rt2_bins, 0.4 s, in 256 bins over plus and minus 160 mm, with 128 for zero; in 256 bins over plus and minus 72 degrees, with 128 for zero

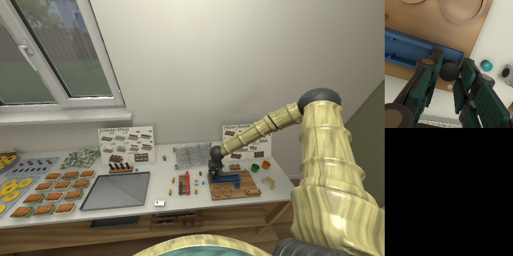R 581 -318 74, 0 0 -100, 19 98 0, 25. Base. Camera 134 -27 868, 77 -24 -60, -30 -95 0

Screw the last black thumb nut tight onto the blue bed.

0 128 128 128 128 128 49 217 128 128 128
